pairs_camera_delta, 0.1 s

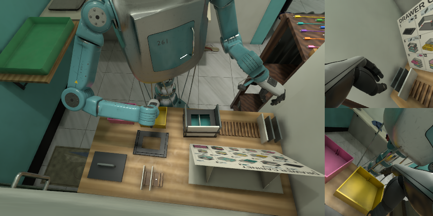R -41 29 875, 7 48 88, 18 -87 46, 96, tips 15 -25 116, 21 118 119, 4 120 117. L 470 -30 743, 30 52 80, -83 -28 49, 16, tips 15 -31 124, 21 -62 125, 4 -62 125. Base. Camera 878, -6 -48 -88

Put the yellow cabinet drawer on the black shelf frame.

R: position x=-7 y=-5 z=+11 rotation rx=-0.1 ry=-1.2 rz=-2.2 thumb thumb_x=+0 thumb_y=+0 thumb_z=+0 index index_x=+0 index_y=+3 index_z=-3 middle middle_x=+0 middle_y=+0 middle_z=+0 | L: grip=+1 thumb thumb_x=+0 thumb_y=+0 thumb_z=+0 index index_x=+0 index_y=+0 index_z=-1 middle middle_x=+0 middle_y=+0 middle_z=+0 | base forward=+0 left=+0 turn_left=+0.0
